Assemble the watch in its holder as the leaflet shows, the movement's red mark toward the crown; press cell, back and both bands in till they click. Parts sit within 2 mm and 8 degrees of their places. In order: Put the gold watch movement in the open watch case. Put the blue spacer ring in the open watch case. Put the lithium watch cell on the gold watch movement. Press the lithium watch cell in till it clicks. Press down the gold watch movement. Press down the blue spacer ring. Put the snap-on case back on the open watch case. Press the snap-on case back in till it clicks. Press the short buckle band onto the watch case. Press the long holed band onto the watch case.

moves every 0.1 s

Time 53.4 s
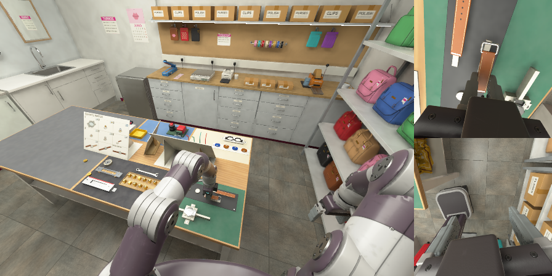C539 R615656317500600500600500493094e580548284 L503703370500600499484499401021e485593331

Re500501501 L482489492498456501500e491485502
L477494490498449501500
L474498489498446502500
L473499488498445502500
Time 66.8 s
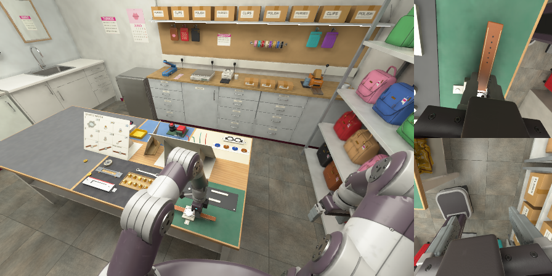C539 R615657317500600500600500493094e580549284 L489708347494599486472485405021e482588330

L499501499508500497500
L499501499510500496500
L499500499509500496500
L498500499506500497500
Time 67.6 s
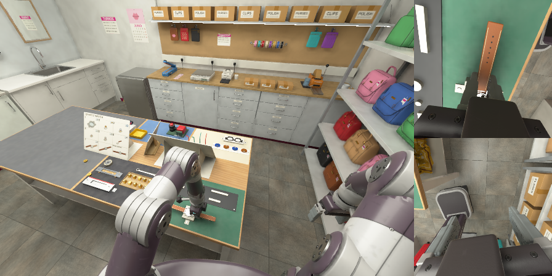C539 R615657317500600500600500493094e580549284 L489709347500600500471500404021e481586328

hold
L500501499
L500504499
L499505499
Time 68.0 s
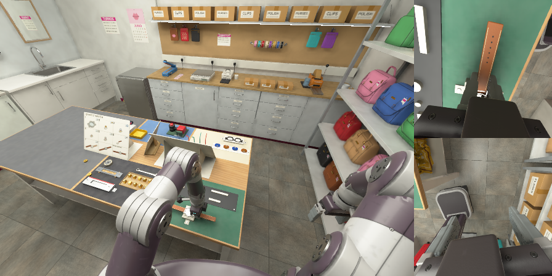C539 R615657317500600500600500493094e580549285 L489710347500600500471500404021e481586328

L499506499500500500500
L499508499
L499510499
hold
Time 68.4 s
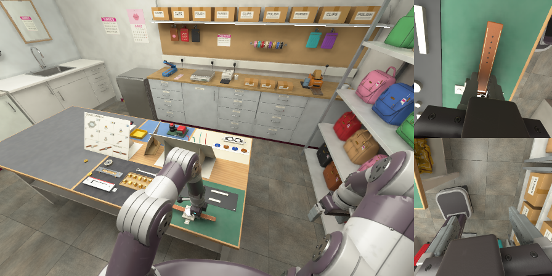C539 R615657318500600500600500493094e580549286 L490710348500600500471500404021e482587329

L499509499
L499504499
L499500499
L499499499
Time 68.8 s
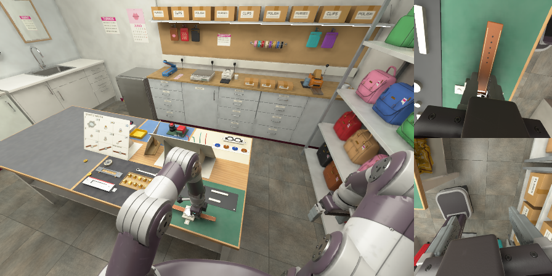C539 R615657317500600500600500493094e580549285 L490710347500600500471500404021e482586328

L500499499
hold
hold
hold
hold
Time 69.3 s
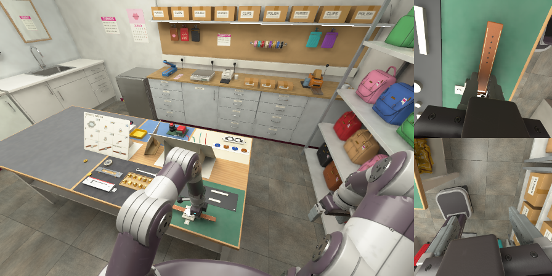C539 R615656317500600500600500493094e580549284 L490710347500600500472500404021e482586328

hold
L498499499500500500512
hold
hold
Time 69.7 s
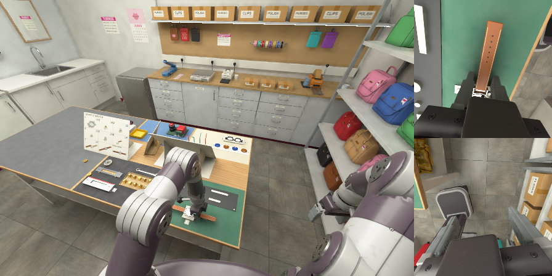C539 R615657317500600500600500493094e580549284 L489710347500600500472500404033e482586328

L499500499
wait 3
L499491499
L499481500
L496469501
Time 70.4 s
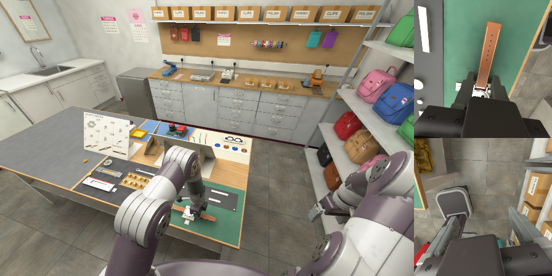C539 R615657317500600500600500493094e580549284 L489706347500600500472500404033e481583327

L493459501500500500537
L491453502
L489451502
L488452503
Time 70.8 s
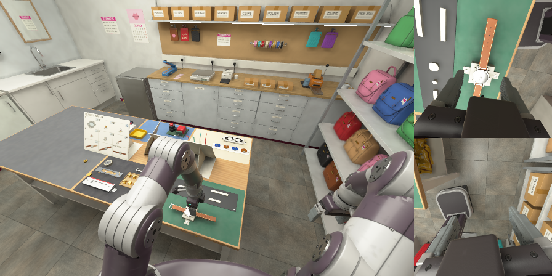C539 R615657317500600500600500493094e580549284 L487691348500600501472501404070e476568320

L488456502
L491467502
L494478501
L496489500
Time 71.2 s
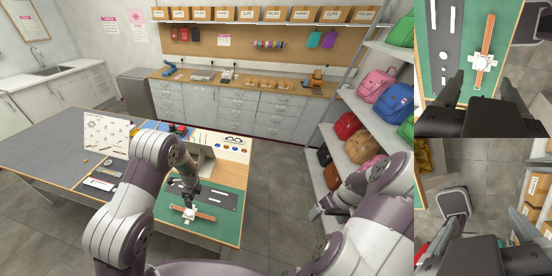C539 R615656317500600500600500493094e580549285 L483673349500600501472500404070e471558314

hold
hold
hold
hold
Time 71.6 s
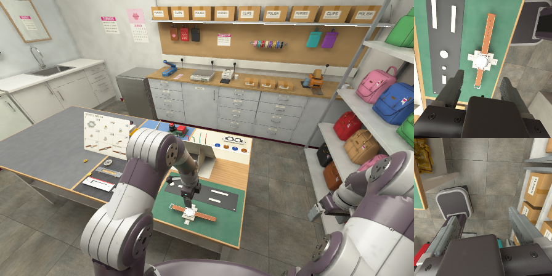C539 R615657317500600500600500493094e580549284 L482673349500600500472500404070e471557313

hold
hold
hold
hold
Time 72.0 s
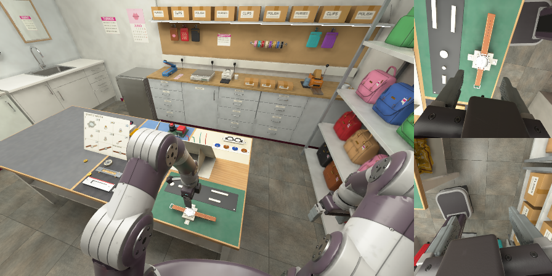C539 R615657317500600500600500493094e580549285 L482673349499600500472500404070e471557313

hold
hold
hold
hold
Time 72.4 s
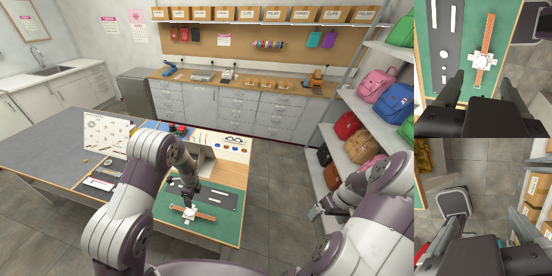C539 R615657317500600500600500493094e580549285 L482673349499600500472500404070e471557313

done
